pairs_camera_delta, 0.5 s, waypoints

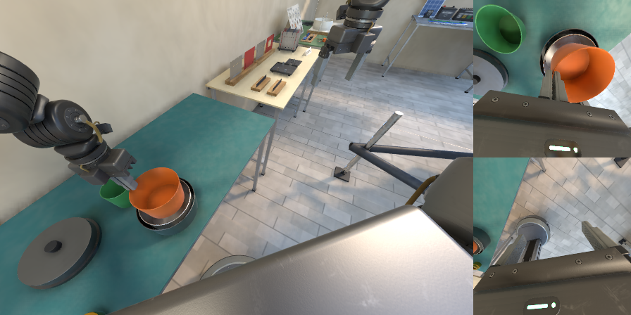R 283 -232 462, 0 63 77, 96 -22 18, 110. L -290 75 431, 10 63 77, 99 -5 -9, 3. Base. Camera 558, 0 -63 -77

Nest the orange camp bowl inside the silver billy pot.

R: position x=+0 y=+0 z=+0 | L: position x=+0 y=+43 z=+53 rotation rx=+0.0 ry=+0.1 rz=-0.1 grip=-3 | base forward=+0 left=+0 turn_left=+0.0
